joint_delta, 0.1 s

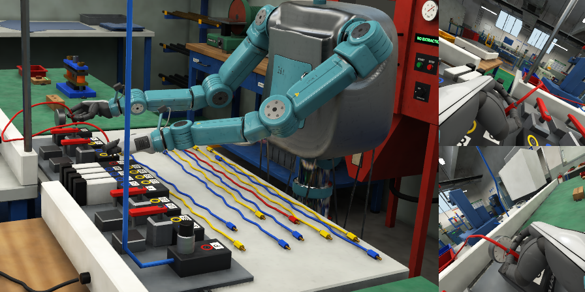R joints 24 25 1 65 -4 -16 105, 647 -469 92, 88 32 -36, 34 -94 0, 2, tips 17 34 106, 19 57 107, 6 45 63. L joints 49 -9 -64 44 -43 -26 163, 636 -126 93, 46 -81 -36, -87 -49 -1, 2, tips 17 -34 106, 19 -57 107, 7 -45 63. Torso joints 385. Base. Camera 1209 1591 633, -46 -84 -28, -89 46 6

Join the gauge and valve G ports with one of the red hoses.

R500500500500500500500498t503510494i501492496m500500501 L495490507480464505532499t502490494i501509496m500500500 B500500500
